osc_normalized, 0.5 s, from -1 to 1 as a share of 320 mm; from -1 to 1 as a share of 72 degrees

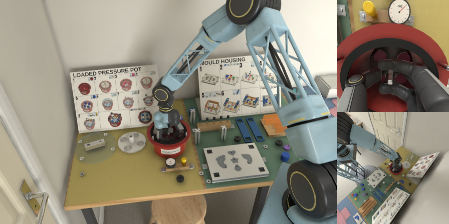R 665 -226 50, 0 0 -100, 77 64 0, 27, tips 0 -28 176, 30 -20 143, 0 22 181, -30 -20 143. Camera 137 536 974, 43 -64 -64, -85 -53 -4

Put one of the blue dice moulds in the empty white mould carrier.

[0.000, -0.003, 0.258, 0.000, 0.000, 0.000, 0.45, 0.000, 0.000, 0.000, 0.000, 0.000, 0.000, 0.000, -0.032, -0.010, 0.000, 0.000, 0.000]
